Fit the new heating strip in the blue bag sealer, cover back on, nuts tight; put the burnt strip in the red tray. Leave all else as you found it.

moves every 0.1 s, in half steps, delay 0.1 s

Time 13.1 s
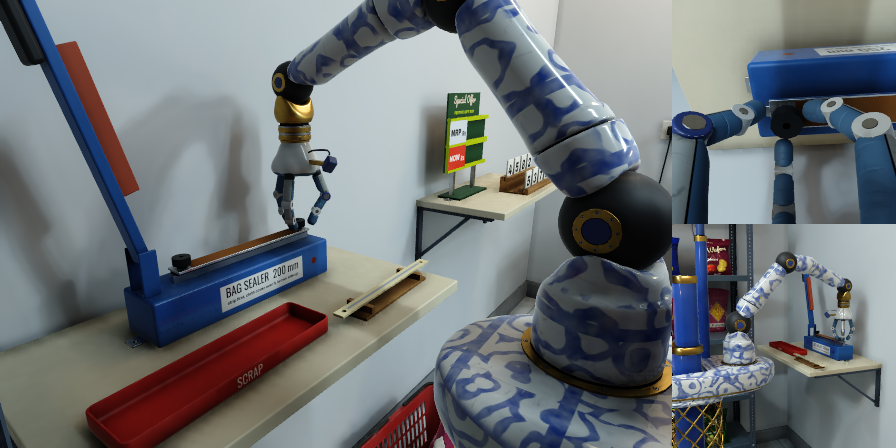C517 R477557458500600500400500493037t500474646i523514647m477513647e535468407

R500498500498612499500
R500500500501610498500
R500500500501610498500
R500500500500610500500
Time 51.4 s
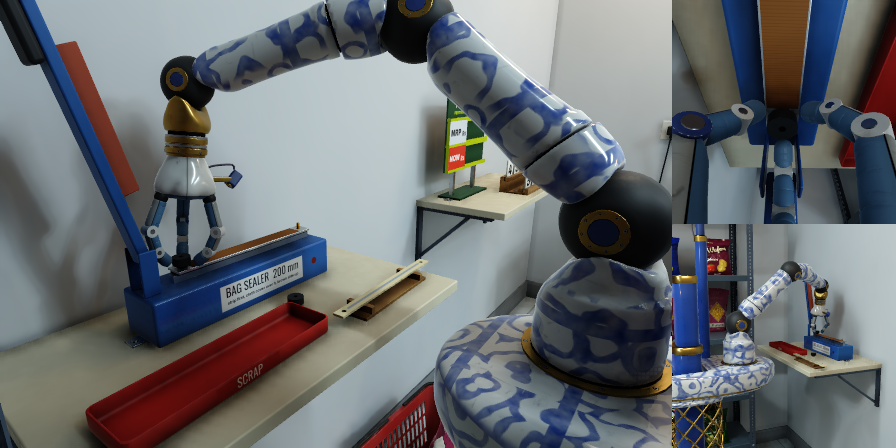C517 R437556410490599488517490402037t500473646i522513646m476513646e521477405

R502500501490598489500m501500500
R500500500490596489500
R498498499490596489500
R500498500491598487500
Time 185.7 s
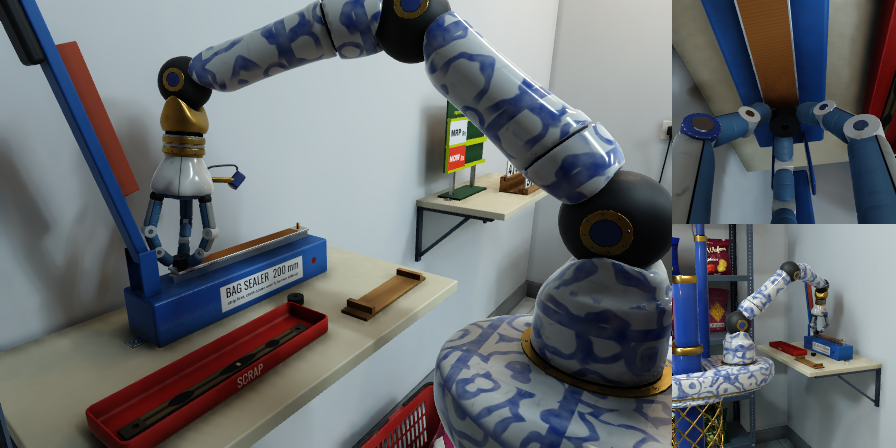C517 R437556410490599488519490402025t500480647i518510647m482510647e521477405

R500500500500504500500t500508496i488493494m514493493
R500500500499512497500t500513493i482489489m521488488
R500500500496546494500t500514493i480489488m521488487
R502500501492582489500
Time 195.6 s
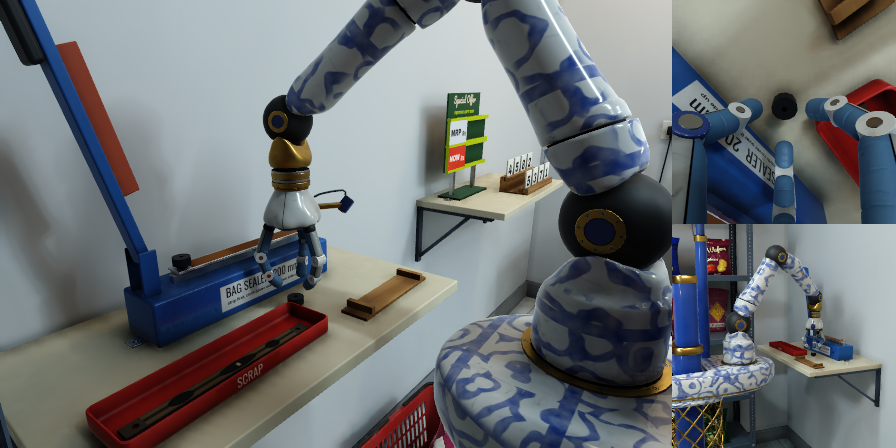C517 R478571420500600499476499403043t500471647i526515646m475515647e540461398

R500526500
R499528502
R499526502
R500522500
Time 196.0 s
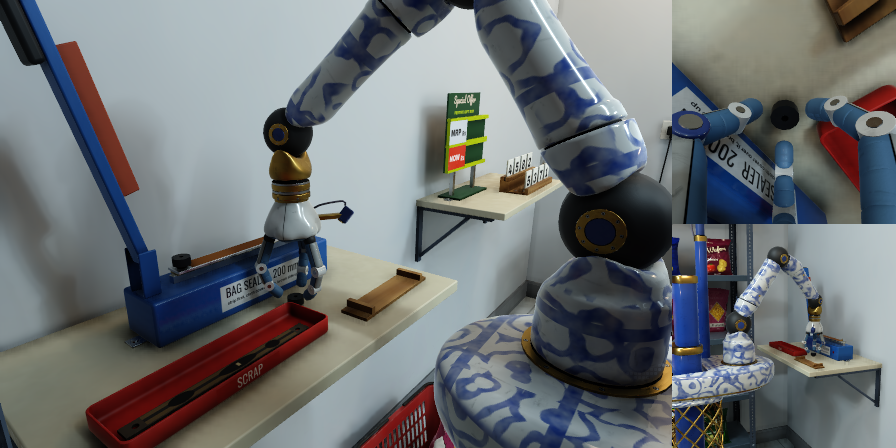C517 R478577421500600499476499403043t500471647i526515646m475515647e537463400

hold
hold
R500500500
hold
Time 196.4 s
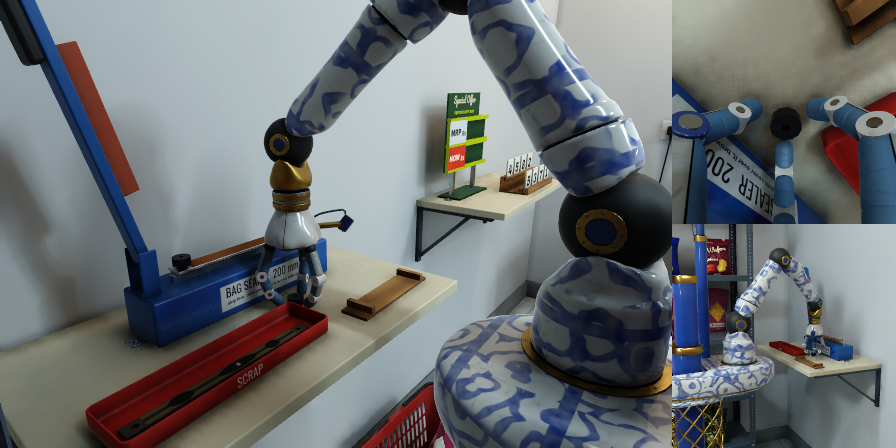C517 R478579421500600499476499403043t500471647i526515646m475515647e536464400

Rt500504500i498499500m503498500
Rt500509500i493496500m508495500
Rt500512500i490494500m511494500
Rt500506500i491495500m505497500
Rt500505500i495498500m505497500
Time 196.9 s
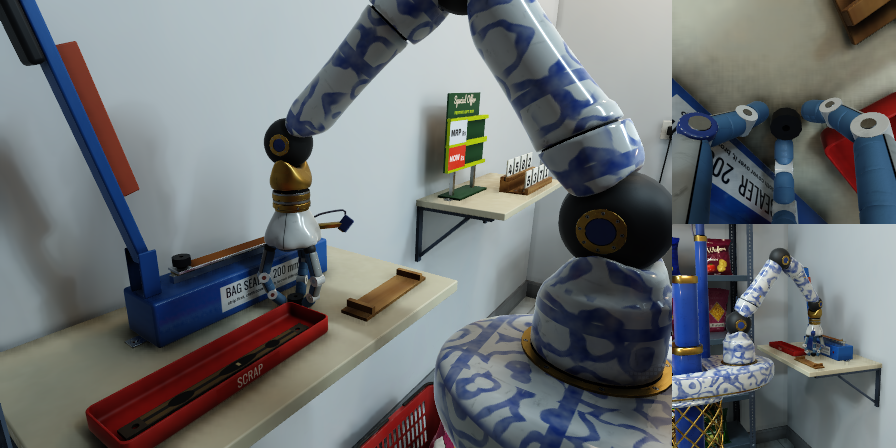C517 R478579421500600499476499403024t500481647i518510647m483510647e536464400

Rt500504498i497498498m505497498
Rt500510495i489494494m513493493
Rt500515492i482489489m520489488
R500498500t500516492i480488488m521488487
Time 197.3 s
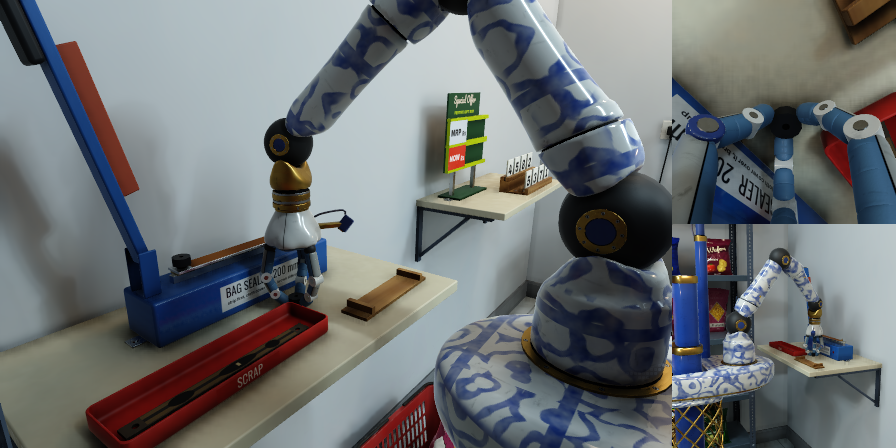C517 R478579421500600499476499403021t500483646i517510646m484509646e536464400

R500492500t500510495i486492492m514492492
R500484500m514493493
R502482501i486492493
R502484501
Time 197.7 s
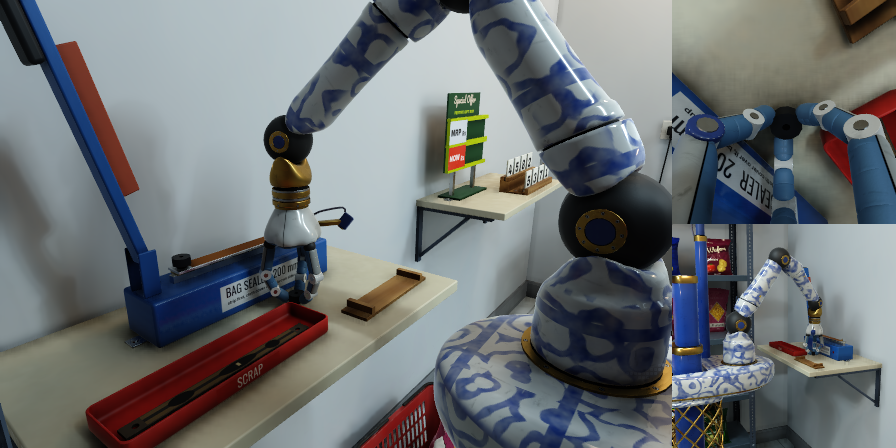C517 R478577421500600499476500403021t500483646i517510646m484509646e538463399

R500490500
hold
hold
hold
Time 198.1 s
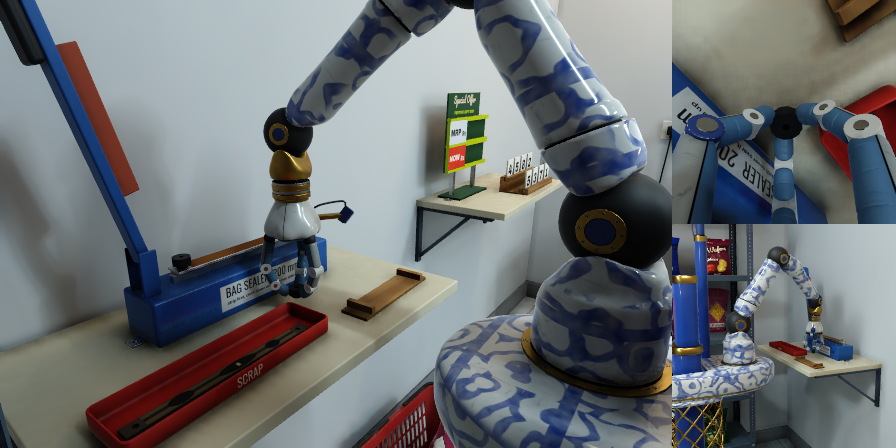C517 R478575421500600499476499403021t500483646i518510646m484509646e538462399

R502486510500494500500
R506470520500488500500
R508450535500480500500
R509438546500474500500
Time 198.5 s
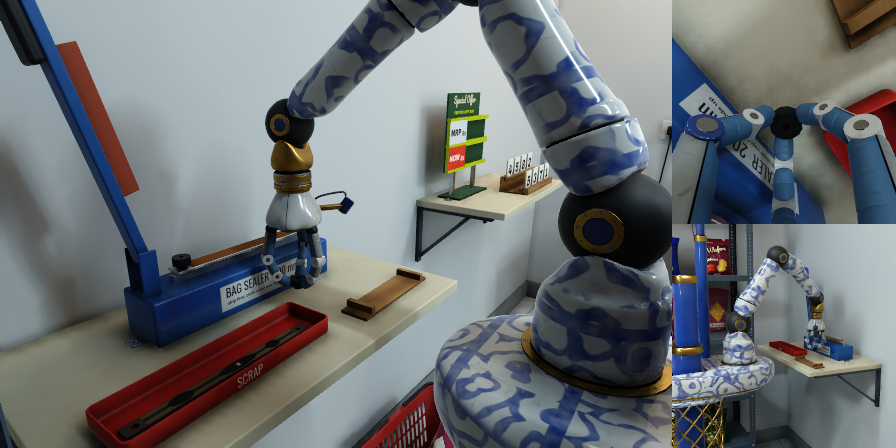C517 R479569425500600500484500401021t500483646i518510646m484509646e541461399

R507434559500468500500
R503434568500462500500t500512495i483491491m516492492
R496442578500458500500t500514494i481489490m518491490
R490450582500458500500t500515493i480488488m520490489
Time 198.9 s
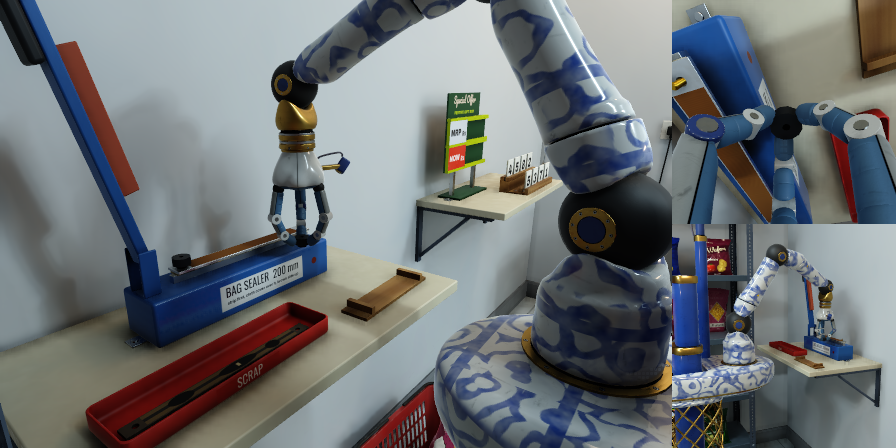C517 R480555439500600500512500401021t500483646i517510646m485509646e545461403

R486458580500460500500
R487464574500464500500
R490474557500474500500
R493482537502482501500
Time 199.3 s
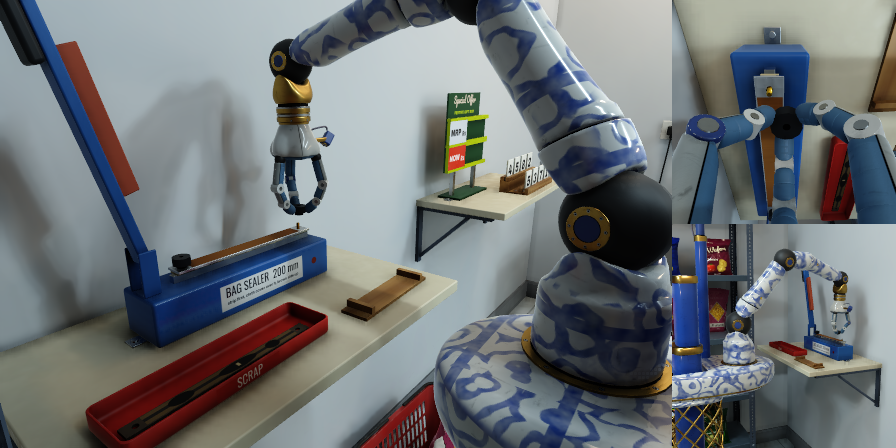C517 R477547455501600499537499407020t500483646i518510646m485509646e543467412

R496490518502490501500
hold
hold
hold
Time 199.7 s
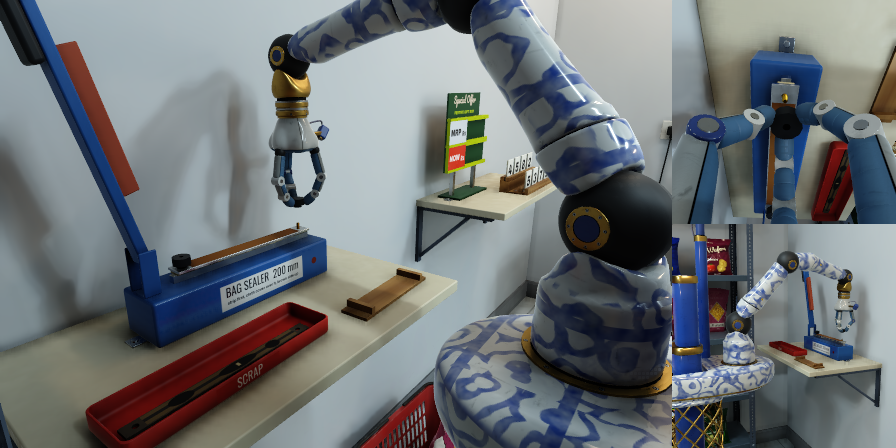C517 R477546457500600500541499409020t500483646i518510646m485509646e542468413

R500514500
R499528502
R499534502
R500532500
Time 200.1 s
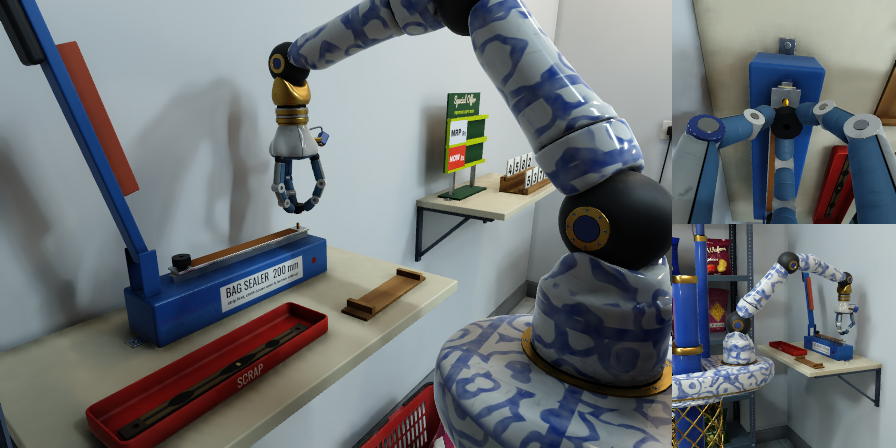C517 R477551457501600500541499409020t500483646i518510646m485509646e542469414

R500524500
R500516500i479489488
R500508500
hold
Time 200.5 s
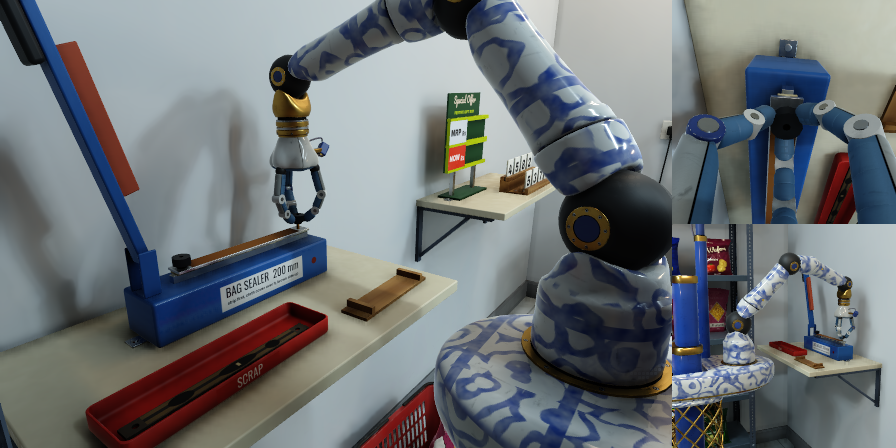C517 R477555457501600500541499409020t500483646i517510646m485509646e541469415

hold
hold
R500504500t500514493i481489489m519491489
R500508500t500513494i481490490m518492490
R500506500500504500500
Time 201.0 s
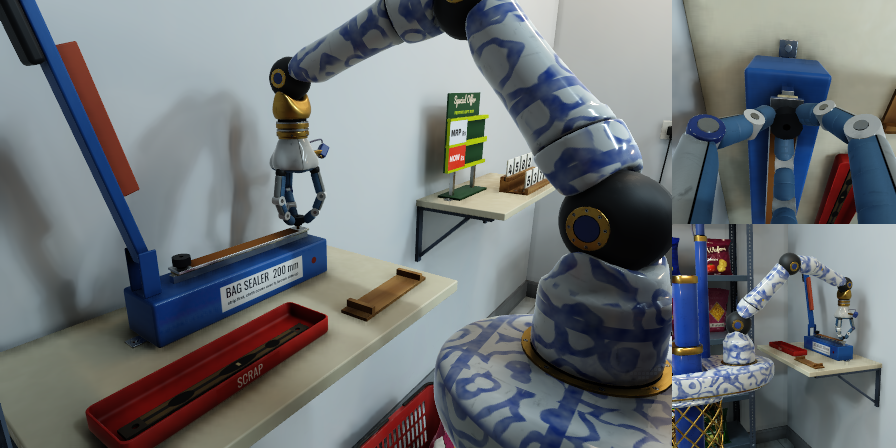C517 R477556457500600500541499409020t500483646i517510646m485509646e541470415

R502500501500510500500t500512494i482490490
R502500501500520500500m517492491
R504500502500536500500i483491491
R504500500500566500500t501511495
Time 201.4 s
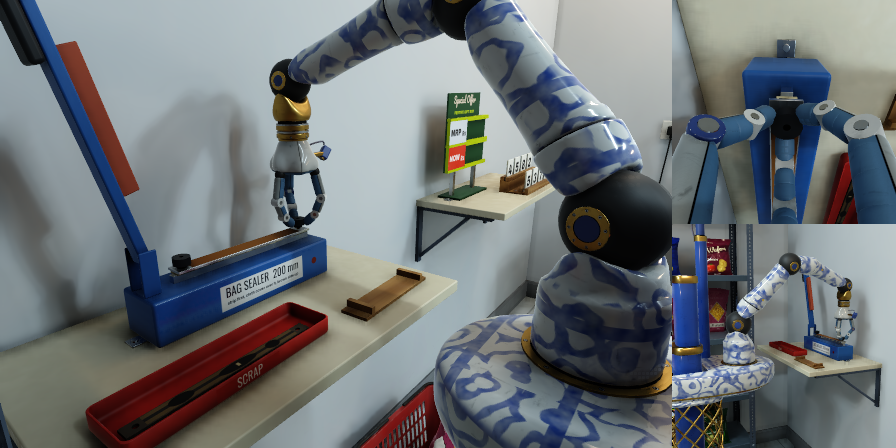C517 R477556457500600500530499405021t500483646i517510646m485510646e541469414

R504500500501592498500
R503500499501606498500
R503500499500608500500
R503500499500610500500
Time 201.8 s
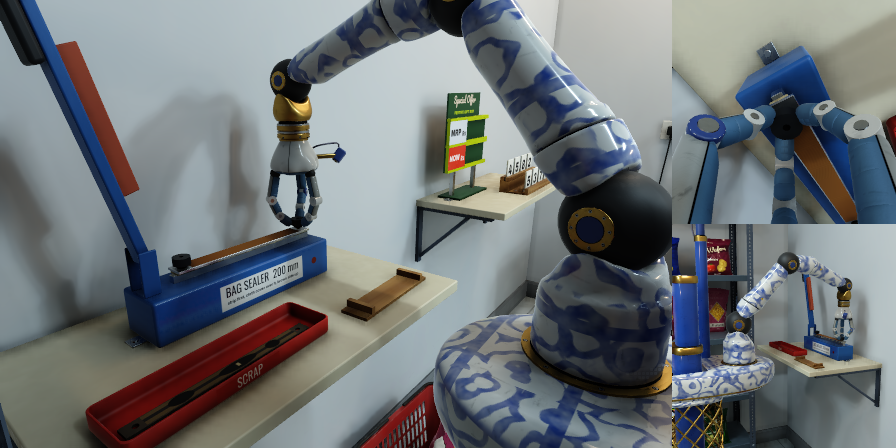C517 R477556457500600500463500407021t500483646i517510646m485509646e538468410

R500500500498608499500
R500500500498608499500
R500500500500608500500
R498500499501606498500
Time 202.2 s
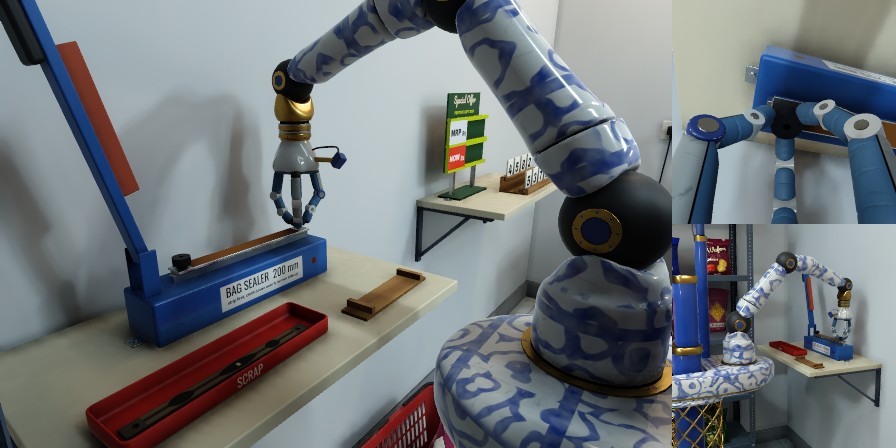C517 R478556457499600499404499473021t500483646i518509646m485510646e536468407

R498500499501608498500
R498500499500608500500i482492491m515492492
R498500499500606500500
R497500501500608500500
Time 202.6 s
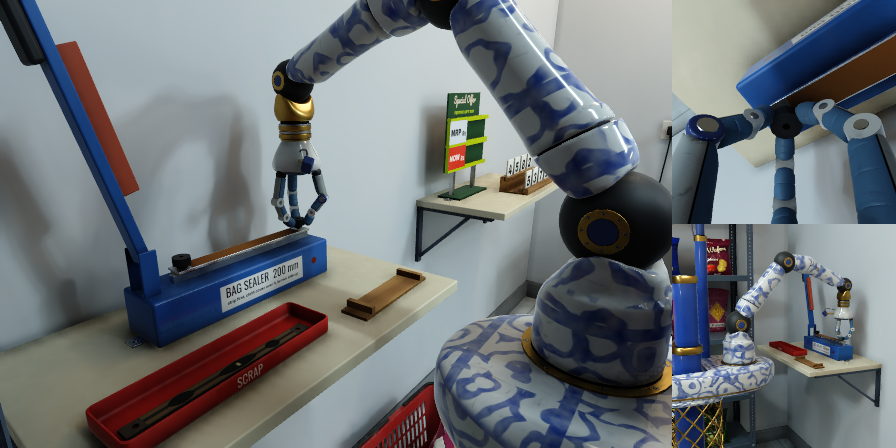C517 R478556457500600500409500542021t500483646i518509646m485509646e533467404

R497500501500608500500
R497500501502608501500
R497500501502608501500
R496500503500608500500
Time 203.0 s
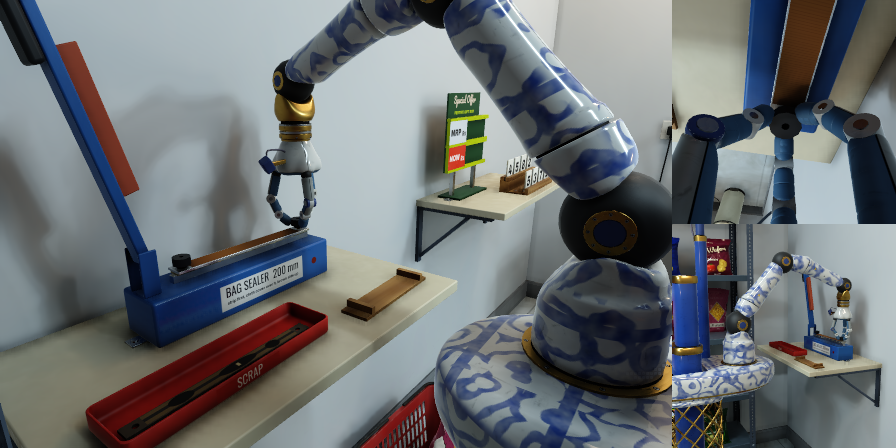C517 R478556457499600500468499595021t500482647i518509646m485508646e530467400

R496500503500608500500
R496500503501608498500
R496500503501608498500
R498500504500608500500
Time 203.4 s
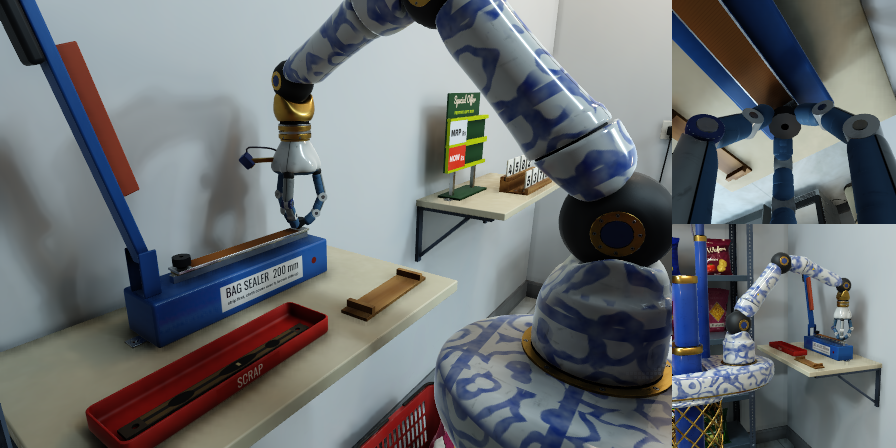C517 R477556457500600500547500588021t500482647i517509646m484508646e526468397

R498500504502608501500
R498500504503608499500
R498500504501606498500
R500500504500608500500
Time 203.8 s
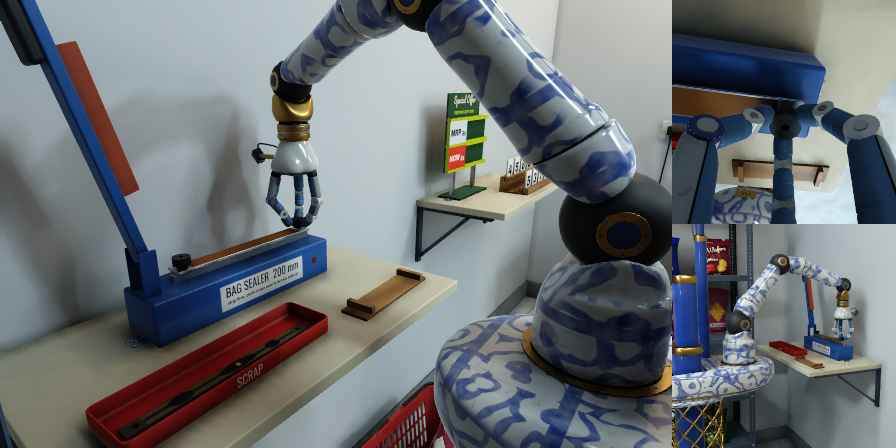C517 R477556457500600501596499527021t500482646i517510646m484508646e522470393

R501500503500600500500
R501500503501562498500
R501500503501522498500
Rt501512494m518494491
